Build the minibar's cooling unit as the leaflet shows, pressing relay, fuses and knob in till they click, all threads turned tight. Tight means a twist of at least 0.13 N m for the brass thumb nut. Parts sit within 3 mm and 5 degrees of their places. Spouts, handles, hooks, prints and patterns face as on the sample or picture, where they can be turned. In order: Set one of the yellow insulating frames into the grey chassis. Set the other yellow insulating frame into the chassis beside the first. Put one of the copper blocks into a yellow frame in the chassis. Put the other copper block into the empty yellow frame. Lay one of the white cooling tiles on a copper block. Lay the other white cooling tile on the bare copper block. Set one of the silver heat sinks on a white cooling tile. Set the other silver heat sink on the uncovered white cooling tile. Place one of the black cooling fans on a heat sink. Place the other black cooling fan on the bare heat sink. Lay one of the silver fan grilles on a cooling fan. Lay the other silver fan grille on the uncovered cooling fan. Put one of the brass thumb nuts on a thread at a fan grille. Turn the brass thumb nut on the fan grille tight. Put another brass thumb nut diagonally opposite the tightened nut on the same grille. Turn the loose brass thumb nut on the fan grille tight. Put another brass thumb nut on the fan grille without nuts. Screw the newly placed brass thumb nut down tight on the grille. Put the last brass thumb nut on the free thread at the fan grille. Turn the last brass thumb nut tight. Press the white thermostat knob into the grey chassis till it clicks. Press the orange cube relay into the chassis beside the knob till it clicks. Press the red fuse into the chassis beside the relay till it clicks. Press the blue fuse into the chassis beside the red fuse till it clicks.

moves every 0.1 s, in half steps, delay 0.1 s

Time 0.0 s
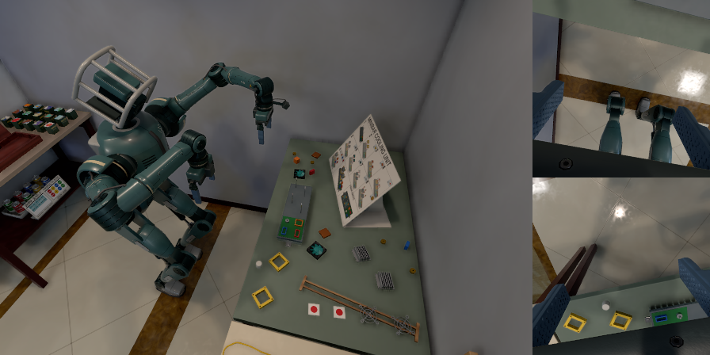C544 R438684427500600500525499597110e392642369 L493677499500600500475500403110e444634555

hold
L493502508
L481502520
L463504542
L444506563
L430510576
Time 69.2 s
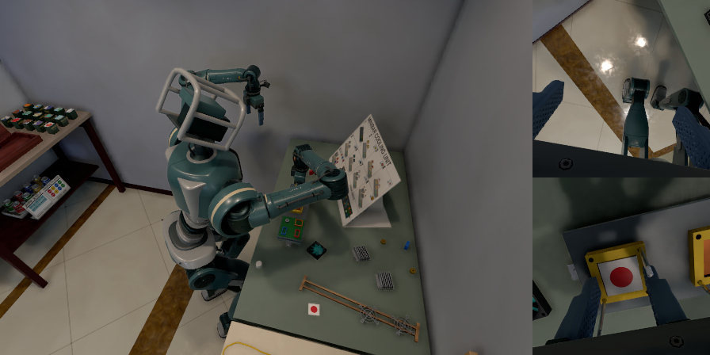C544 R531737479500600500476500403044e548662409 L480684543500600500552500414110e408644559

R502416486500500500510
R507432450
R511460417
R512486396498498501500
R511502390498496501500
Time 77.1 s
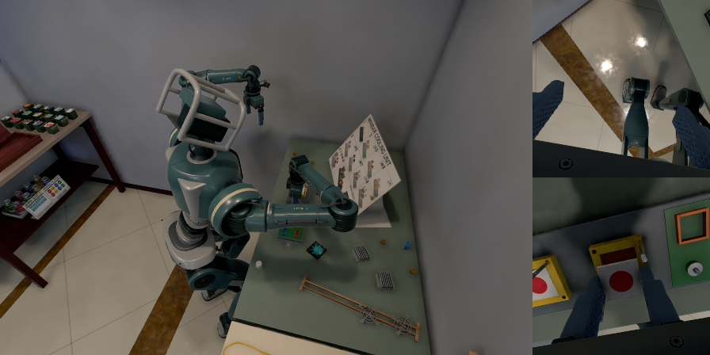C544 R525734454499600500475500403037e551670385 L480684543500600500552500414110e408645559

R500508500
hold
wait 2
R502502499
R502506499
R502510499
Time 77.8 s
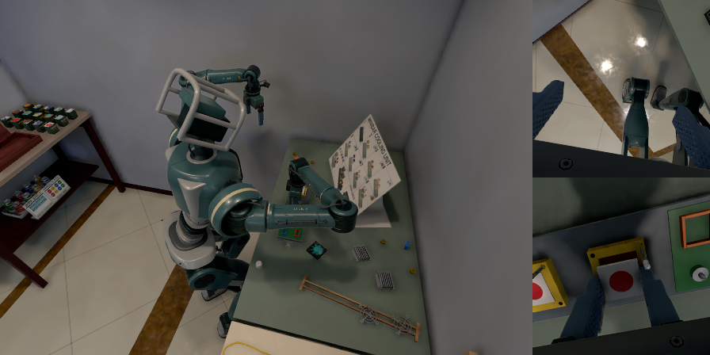C544 R525737454500600500475500403037e551671385 L480684543500600500552500414110e408645559

R502510499
R502512499
R502512499
R499512498
R499510498
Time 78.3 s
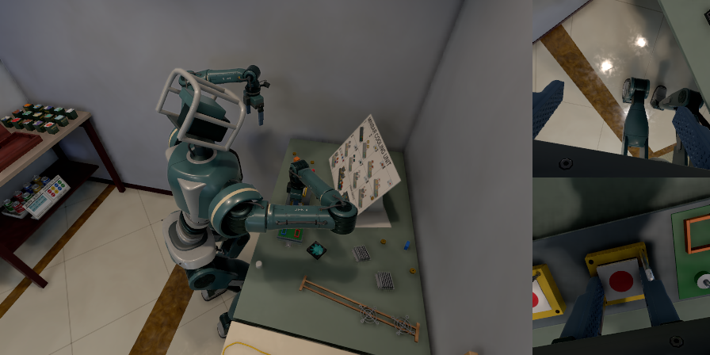C544 R526740454500600500475500403037e551673385 L480684543500600500552500414110e408645559

hold
R500500500500500500500
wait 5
R500500500500500500510
R500500500500500500507
hold
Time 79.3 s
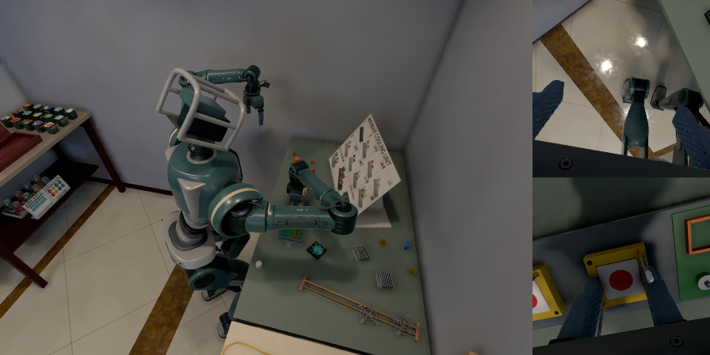C544 R526740454500600501475500403044e551673384 L480684543500600500552500414110e408645559

hold
hold
R500486500
R500468500
R500440500
R502416499500502500513
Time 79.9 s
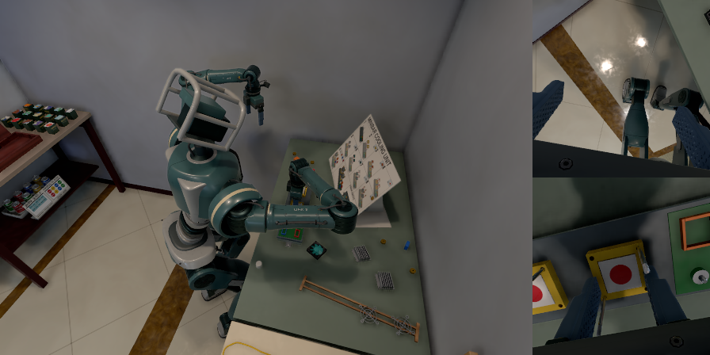C544 R526735454500600500475500403044e551672384 L480684543500600500552500414110e408645559

R522422481498512501500
R548450457498526501500
R567480441500536500500
R571498435500538500500
R571508435499538498500
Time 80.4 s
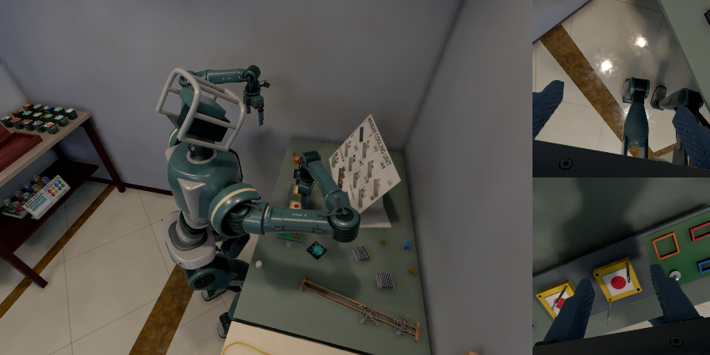C544 R536722445500600501457500410057e549666373 L480684543500600500552500414110e408645559

R571512435499538498500
R571514435500538500500e475508434
R571516435498538501500e476502445
R571516435497538499500
R571514435499538498500
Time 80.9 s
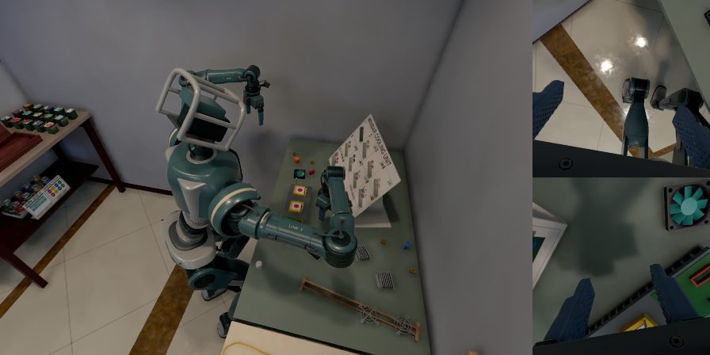C544 R554725427500600500428500430057e543668355 L480685543500600500552500414110e408645559

R572514432500540500500
R573516434500540500500
R571520435499538498500
R569524436499538498500
R567532437499536498500
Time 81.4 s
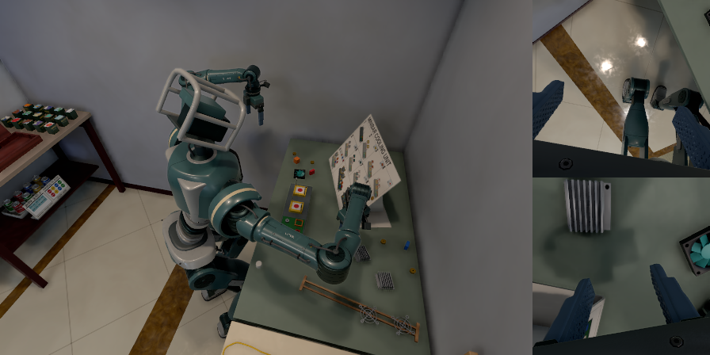C544 R573730410500600500408500460057e538671345 L480684543500600500552500414110e408645559

R564542440499534498500
R548544457499526498500
R526540476500514500500
R509524491
hold
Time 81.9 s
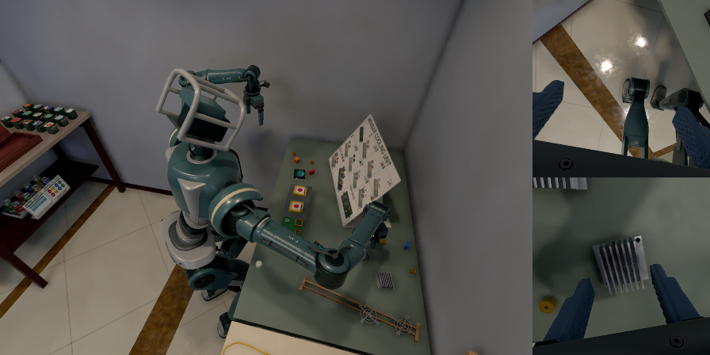C544 R586740398500600500402500482057e536674343 L480684543500600500552500414110e408645559

R498500501499500498500
hold
hold
R499508503
R499518503500502500500
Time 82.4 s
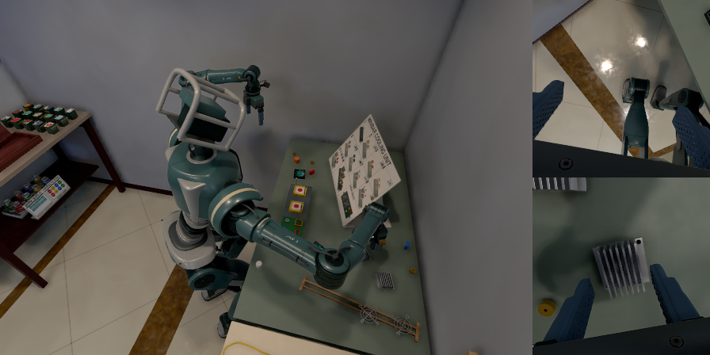C544 R586740399500600500402500482057e536674343 L480684543500600500552500414110e408645559

R498528501
R498532501
R498528501e504500505
R500518500
R500508500
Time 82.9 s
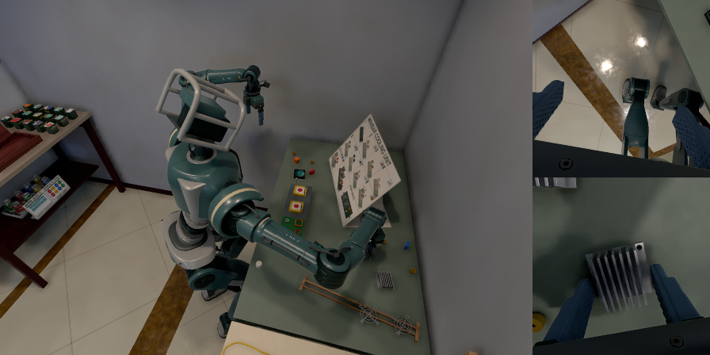C544 R585747399500600500401500483057e537676344 L480684543500600500552500414110e408645559

hold
R500500500
R500498500500500500460
R500498500500500500460
R500500500500500500460
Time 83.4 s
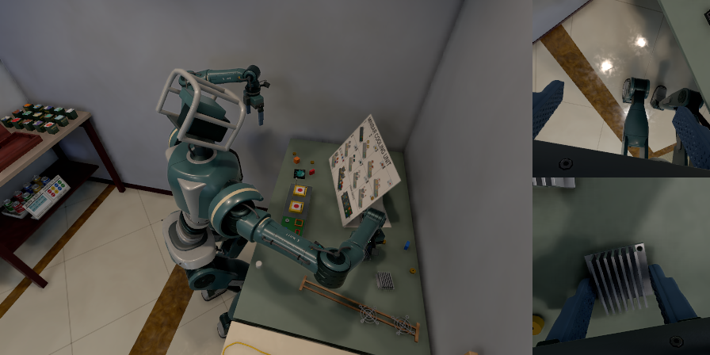C544 R585748399500600500401500483050e537675344 L480684543500600500552500414110e408645559

R500500500500500500460
R500500500500500500490
R500500500500500500490
R500500500500500500490
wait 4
R500484500
R499464503500498500500
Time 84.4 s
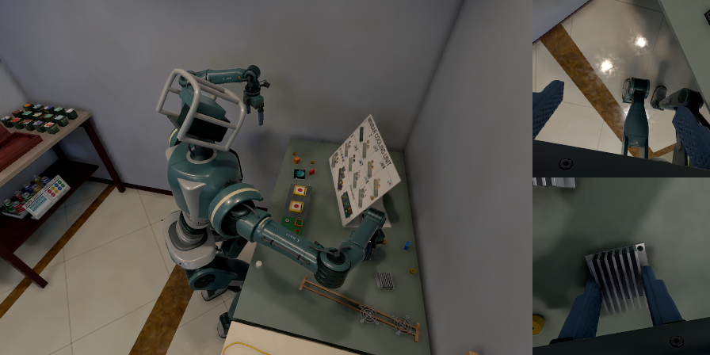C544 R585747399500600500401500483039e537675344 L480684543500600500552500414110e408645559

R492438515500494500500
R481422529500488500500
R469422551500480500500
R455438568501474502500
R447456579501468502500
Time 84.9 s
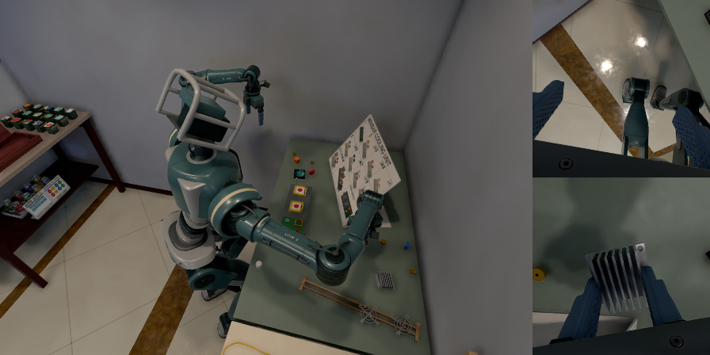C544 R580730407501600500404501472039e537672344 L480684543500600500552500414110e408645559

R443466585500464500500e524482541
R442476588500464500500e527480551
R441484589500464500500
R439488589501464502500
R441486589501464502500
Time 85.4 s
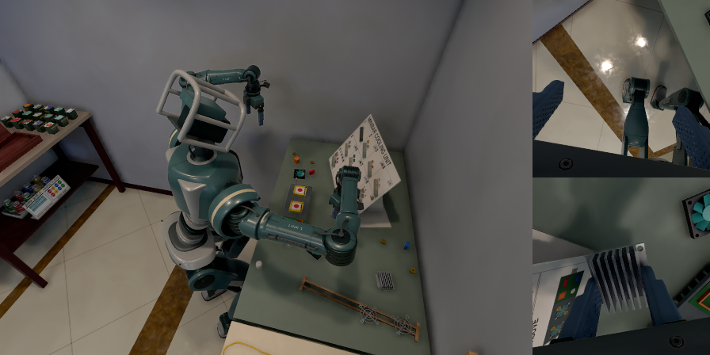C544 R565723429501600500418501443039e543668356 L480685543500600500552500414110e408645559

R441488589501464502500
R441488589500464500500
R441488589500464500500
R441488590500462500500
R441492590503462501500
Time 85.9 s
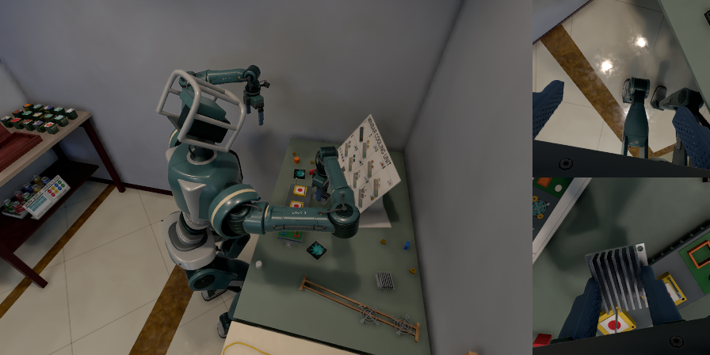C544 R549720453500600500442500419039e550665376 L480684543500600500552500414110e408645559

R439494589503464501500e502488592
R440496587500466500500
R446500582500466500500
R460510559500474500500
R475514536502486499500
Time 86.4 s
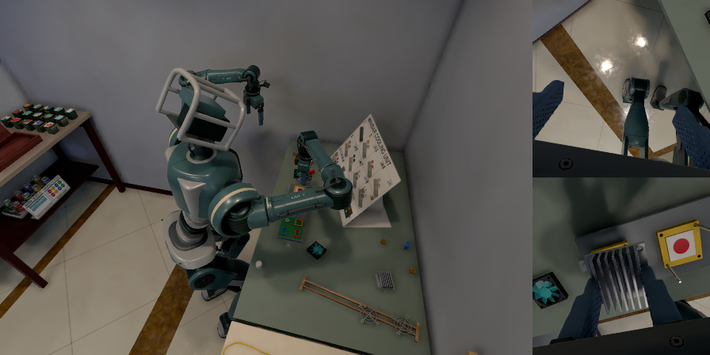C544 R534719476500600499471500404039e550663401 L480685543500600500552500414110e408645559

R490510516503494501500
hold
R500500500500500500500
hold
hold
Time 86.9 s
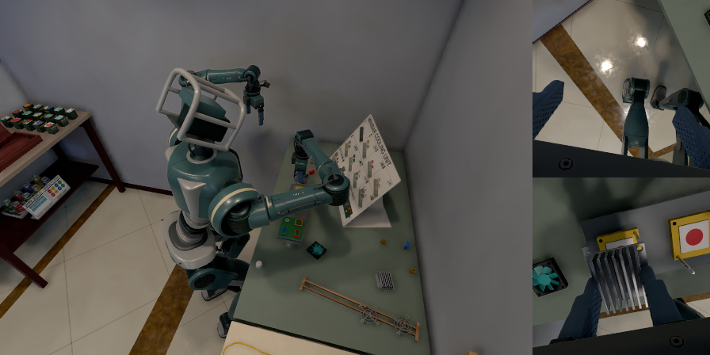C544 R531721479500600500475500403039e549665406 L480684543500600500552500414110e408645559

R501502497
R501506497
R499510498
R497510499
R500510500
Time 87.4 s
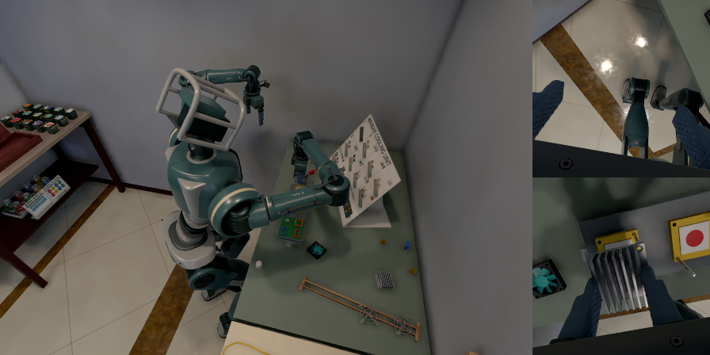C544 R531722478500600500475500403039e549665406 L480684543500600500552500414110e408645559

R500510500
R500510500
R500510500
R500510500
R500510500
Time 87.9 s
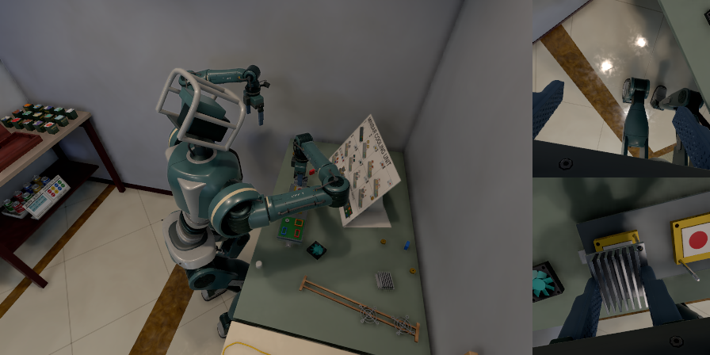C544 R531725478500600500475500403039e549666406 L480684543500600500552500414110e408645559

R499512498
R499512498
R500508500
R500500500
hold
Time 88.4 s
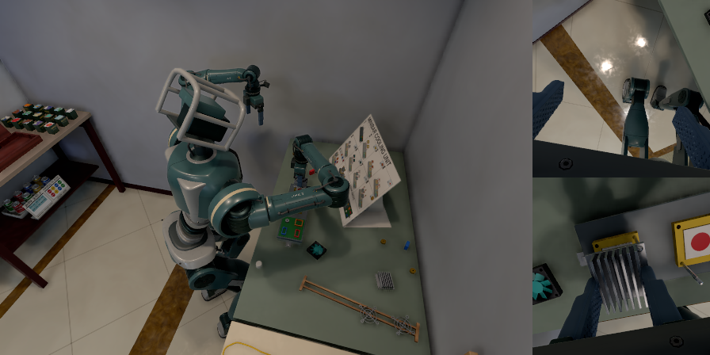C544 R531727478501600500475500403039e549667406 L480684543500600500552500414110e408645559

hold
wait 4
R500500500
R501502502
hold
R501502502
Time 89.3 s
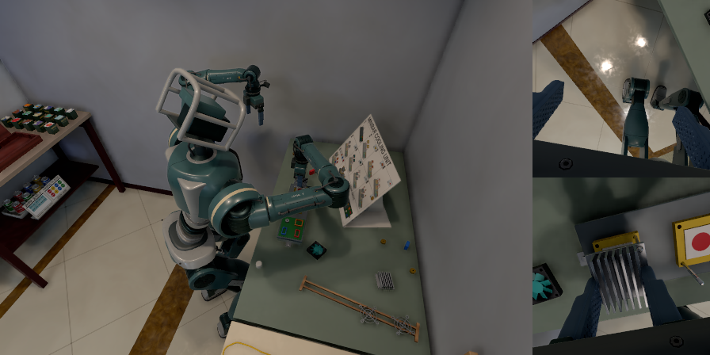C544 R531727478500600500475500403039e549668406 L480684543500600500552500414110e408645559

R500504500
R499504498
R499504498
hold
hold
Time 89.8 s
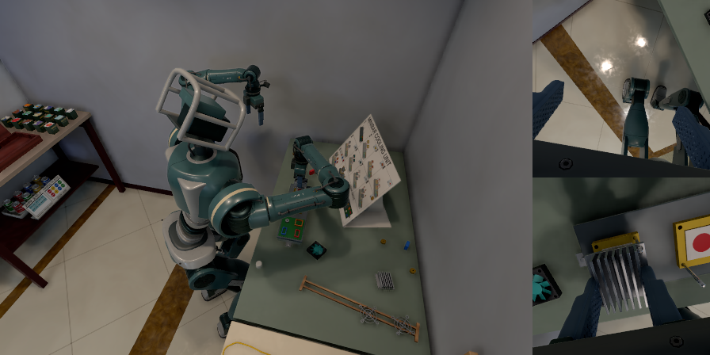C544 R531728478500600500475500403039e549668406 L480684543500600500552500414110e408645559

hold
R500510500
R500524500500498500500
R500536500
R500538500
R500532500
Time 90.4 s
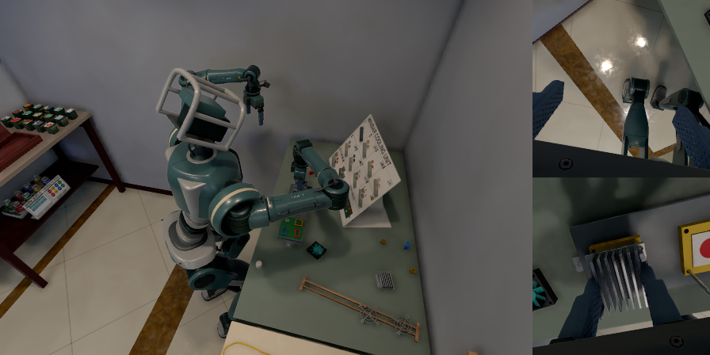C544 R531733478500600500476500403039e549670406 L480684543500600500552500414110e408645559

R500522500
hold
R500502500
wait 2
R500500500500500500513
hold
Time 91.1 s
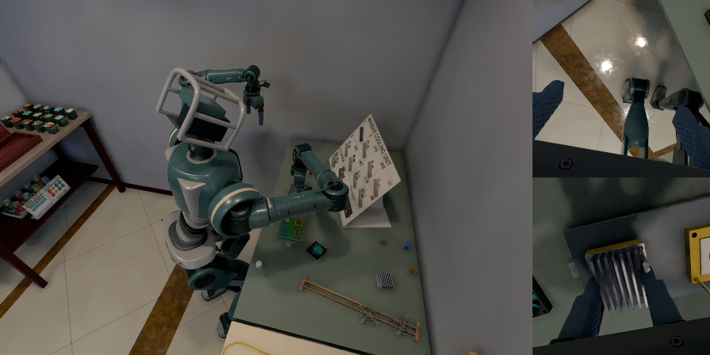C544 R531737478500600500476500403039e549673406 L480684543500600500552500414110e408645559

hold
hold
R500492500
R500476500
R502450499500502500500
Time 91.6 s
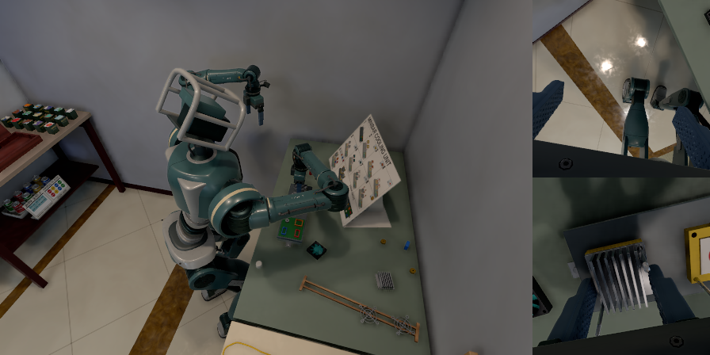C544 R531737478500600500476500403052e549673406 L480684543500600500552500414110e408645559

R504424494
R518426473500510500504
R538454442500522500500
R555482416499532503500
R558498408499534503500
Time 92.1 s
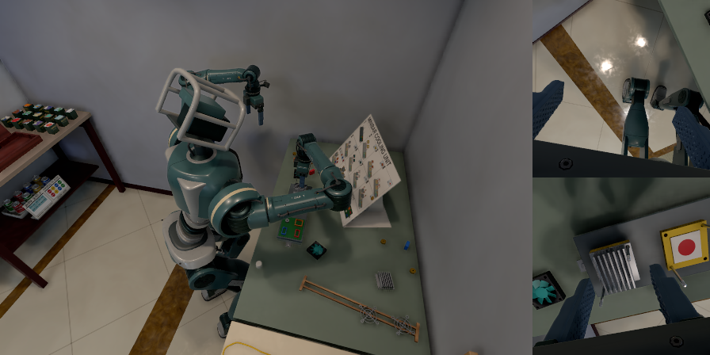C544 R535722472501600501468501405056e550665399 L480684543500600500552500414110e408645559

R558504408500534500500
R558508408499534498500
R559510407498534501500
R560510409498534501500e482504416
R559510410500532500500e476500418
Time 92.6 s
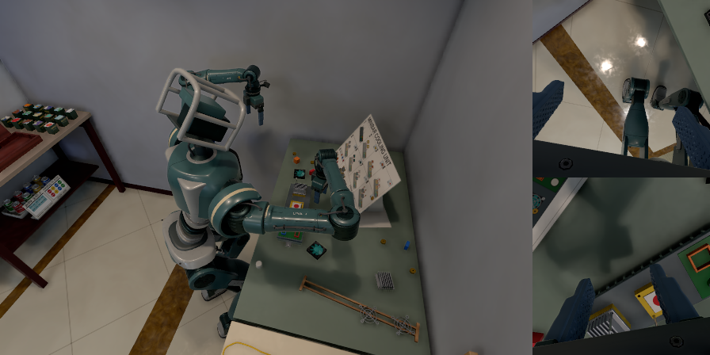C544 R551722448500600500440500420056e549667373 L480684543500600500552500414110e408645559

R559510410499532498500
R558510408497534499500
R558510408498534501500
R559510410500534500500
R559510410499534498500
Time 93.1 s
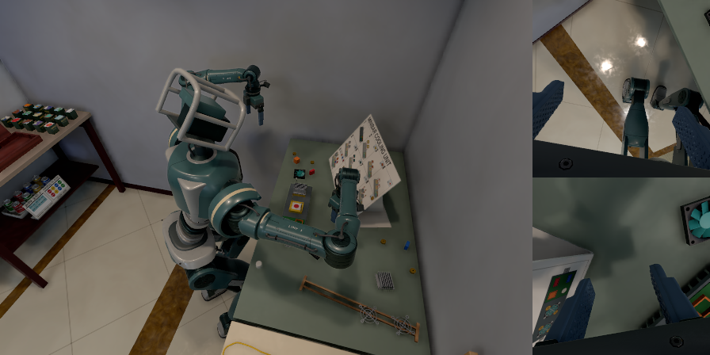C544 R566725424500600500418500442056e542669353 L480684543500600500552500414110e408645559

R559510410499534498500
R559510407500532500500
R559512407500532500500
R559512410497534499500
R559514410497534499500
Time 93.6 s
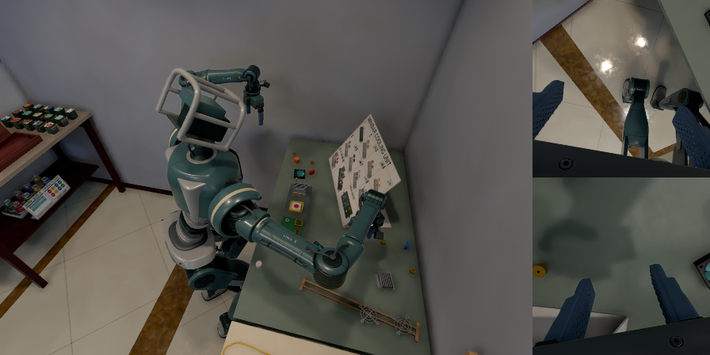C544 R582728399500600501405500469056e535672341 L480684543500600500552500414110e408645559

R559516410499532498500e488500488
R556526413499532498500e495500494
R551534418499530498500e499504498
R539540434498524501500
R524538462500514500500
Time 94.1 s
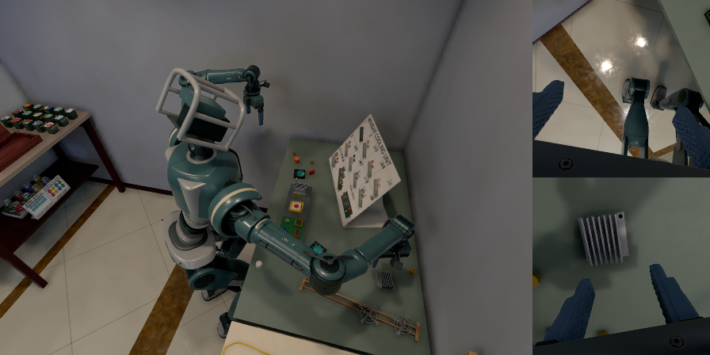C544 R597734376500600500400500499056e533673338 L480684543500600500552500414110e408645559

R511528486499506498500
R503514496
hold
R500500500
hold
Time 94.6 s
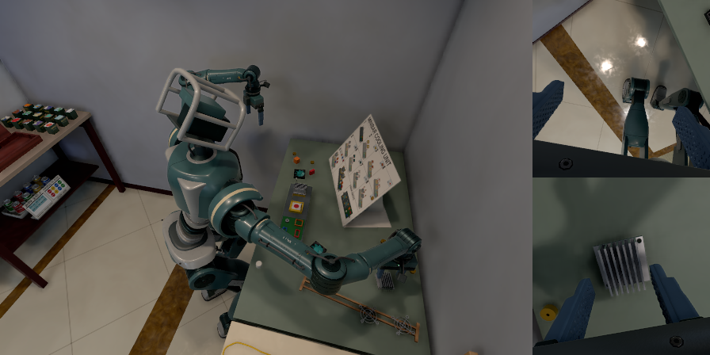C544 R600740371500600500400500506056e533674339 L480684543500600500552500414110e408645559

R500504500
R498512501
R496524502
R496534500
R497532499500502500500
R500524500
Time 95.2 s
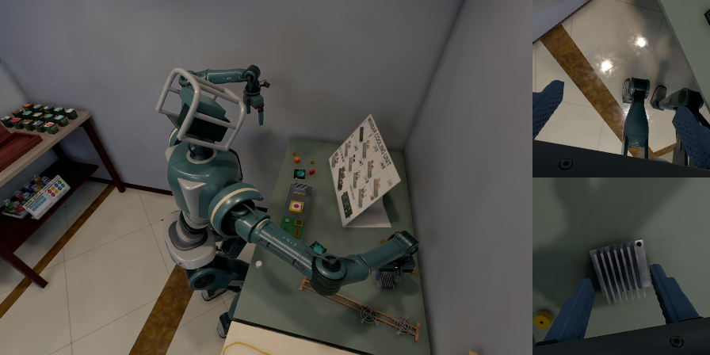C544 R600744371500600500400500506056e533675339 L480684543500600500552500414110e408645559

R501514502
hold
hold
R500500500500500500460
R500500500500500500460
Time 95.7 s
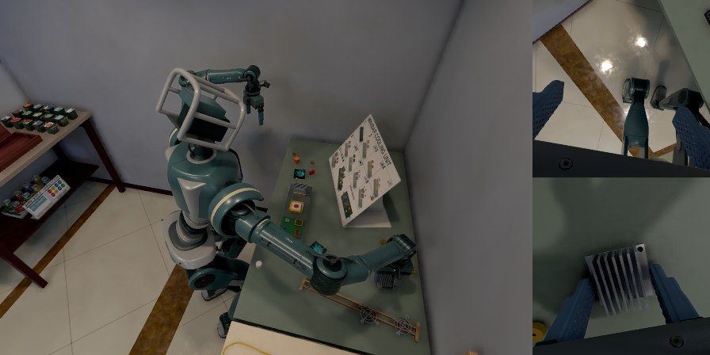C544 R600748371500600500400500507056e534676340 L480684543500600500552500414110e408645559

R500500500500500500460
R500500500500500500460
hold
hold
R500484500
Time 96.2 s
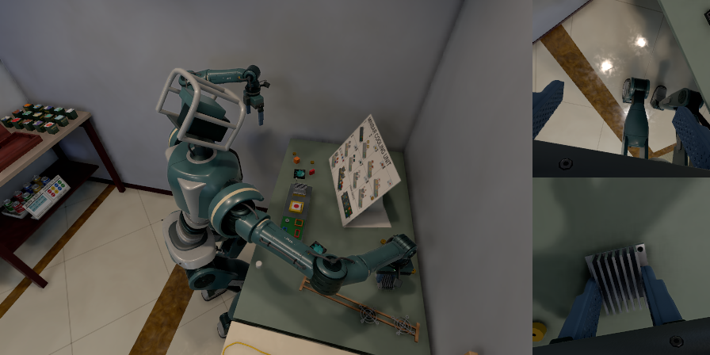C544 R600748371500600500400500507039e534676340 L480684543500600500552500414110e408645559

R495466504500498500500
R480448523500488500500
R460442546500478500500
R445446565501470502500
R435460573501466502500
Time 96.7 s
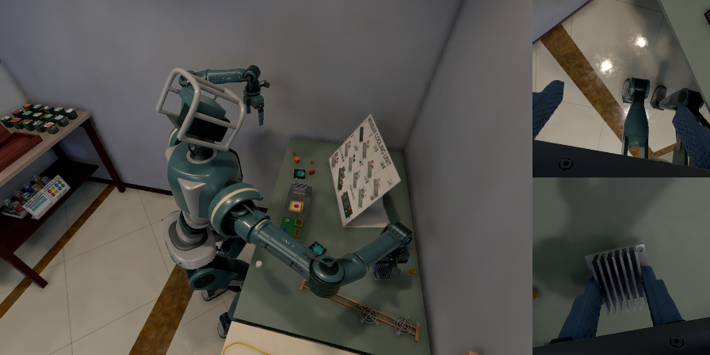C544 R594737377501600500400501496039e532674337 L480684543500600500552500414110e408645559

R431470578501464502500
R429476579501462502500
R429480579501462502500e507490510
R428480581501462502500e511488514
R428482581501462502500e518492520
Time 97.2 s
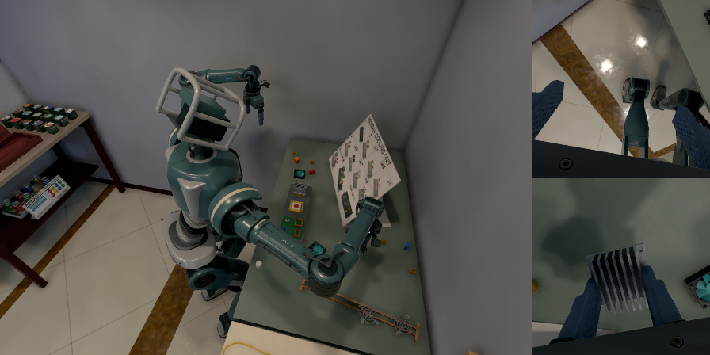C544 R576729398500600500407500463039e531672337 L480684543500600500552500414110e408644559

R429482579501462502500e522494527
R429482579501462502500e526488536
R429482579501462502500
R429480579501464502500
R429480579502464499500
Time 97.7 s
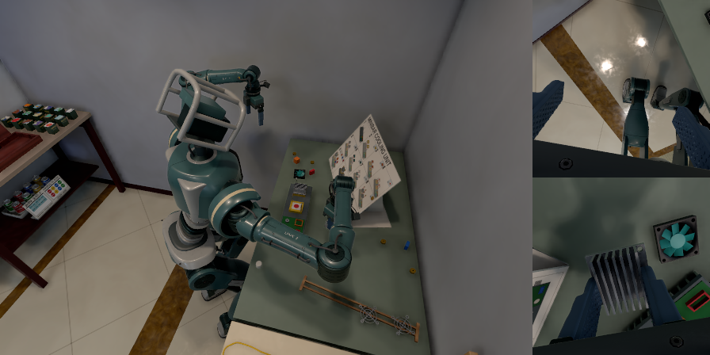C544 R557725419500600499426500433039e538670345 L480685543500600500552500414110e408645559

R429482579500462500500
R429482579501462502500
R430484580501462502500
R429486579501462502500e528482586
R431490578500464500500e524480591
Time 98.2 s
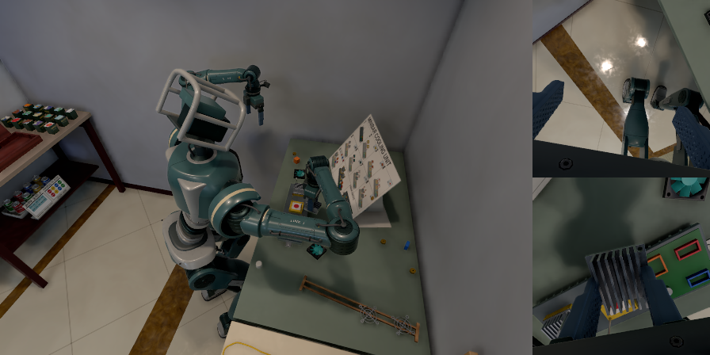C544 R538720440500600499453500412039e547667363 L480684543500600500552500414110e408645559

R435496572502466499500e516486592
R450506553501474502500
R471510532501484502500
R489508514
hold
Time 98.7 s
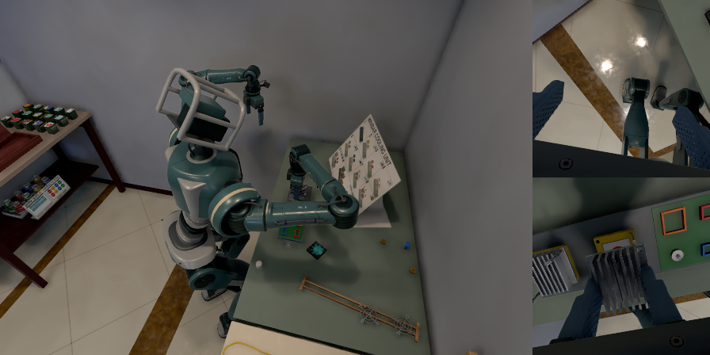C544 R525721454500600500475500403039e550664383 L480684543500600500552500414110e408645559

R500500500
R500500500
hold
R502502499
R502506499
R503510501
R503510501
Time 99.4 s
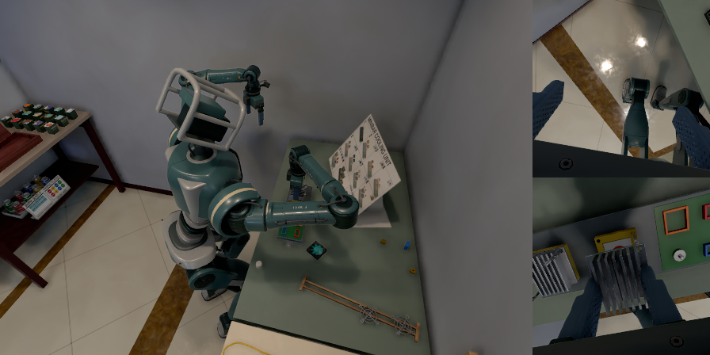C544 R525722454500600500475500403039e551665384 L480684543500600500552500414110e408645559

R503510501
R500510500
R500512500
R500512500
R500510500
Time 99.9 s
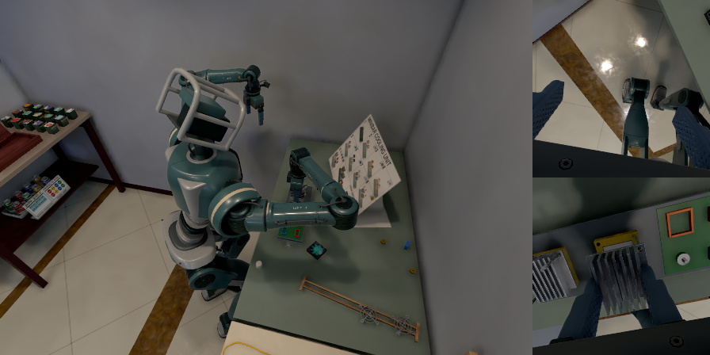C544 R525725454500600500475500403039e551666384 L480684543500600500552500414110e408645559

R500510500
R499510498
R499510498
R500508500
R500510500
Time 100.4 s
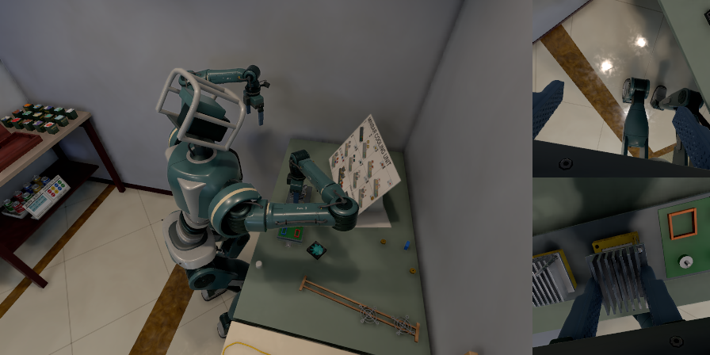C544 R525727454500600500475500403039e551667384 L480684543500600500552500414110e408645559

R500500500
hold
hold
hold
hold
hold
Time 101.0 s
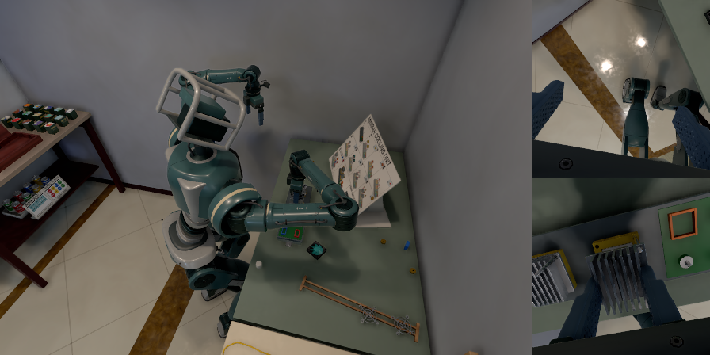C544 R525727454500600500475500403039e551668384 L480684543500600500552500414110e408645559

hold
R501500502
R499502503
hold
R500504500
R500504500
R499504498
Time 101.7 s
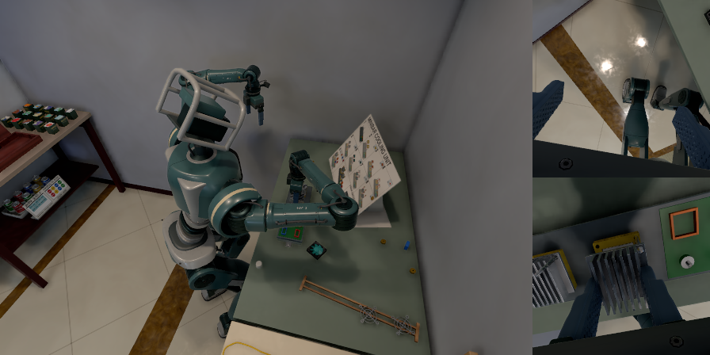C544 R525728454500600500475500403039e551668384 L480684543500600500552500414110e408645559

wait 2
R500500500
hold
R500504500
R500516500
R500528500
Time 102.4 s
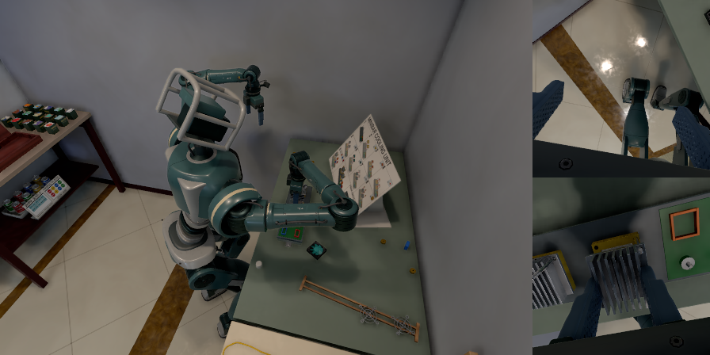C544 R525729454500600500475500403039e551668384 L480684543500600500552500414110e408645559

R500536500
R500538500
R500530500
R500518500
hold
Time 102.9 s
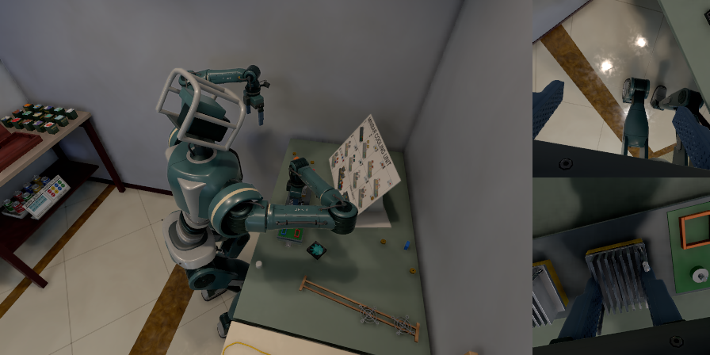C544 R525737454500600500475500403039e551673384 L480684543500600500552500414110e408645559

hold
R499502498500498500513
hold
hold
hold
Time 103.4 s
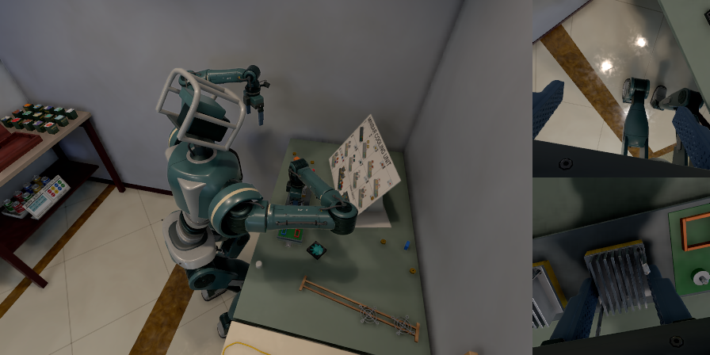C544 R525738454500600500476500403052e551673384 L480684543500600500552500414110e408645559

hold
R501486502
R501468502
R500440504
R501418511500500500521
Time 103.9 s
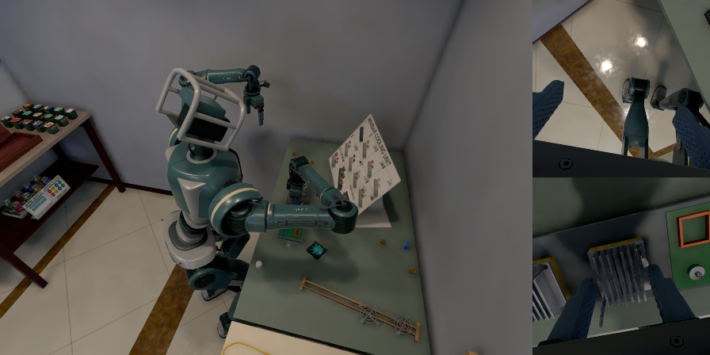C544 R526733454500600500476500403052e551672384 L480684543500600500552500414110e408645559

R507428541
R513454578500496500500
R516480601500494500500e493486597
R515490608500494500500e487486597
R515498610500494500500e481494598
